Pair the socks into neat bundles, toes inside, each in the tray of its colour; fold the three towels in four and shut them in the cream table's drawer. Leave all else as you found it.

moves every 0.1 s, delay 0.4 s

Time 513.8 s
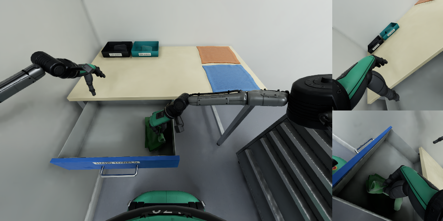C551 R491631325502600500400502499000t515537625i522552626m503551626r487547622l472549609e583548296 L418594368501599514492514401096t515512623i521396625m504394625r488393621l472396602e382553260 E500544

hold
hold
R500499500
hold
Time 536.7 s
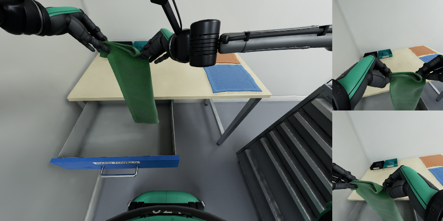C551 R483545346424559526520484597000t513539624i522552626m502552626r487547622l472549609e597514288 L455540346551582526514522404000t515463625i522448626m504448628r488453622l472451609e383554260 E500544

hold
hold
hold
hold
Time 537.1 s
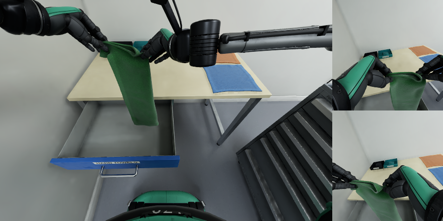C551 R483545346424559526520484597000t513539624i522552626m502552626r487547622l472549609e597514288 L455540346551582526514522404000t515463625i522448626m504448628r488453622l472451609e383554260 E500544

hold
hold
hold
hold
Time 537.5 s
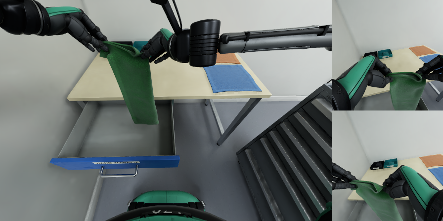C551 R483545346424559526520484597000t513539624i522552626m502552626r487547622l472549609e597514288 L455540346551582526514522404000t515463625i522448626m504448628r488453622l472451609e383554260 E500544

hold
hold
hold
hold
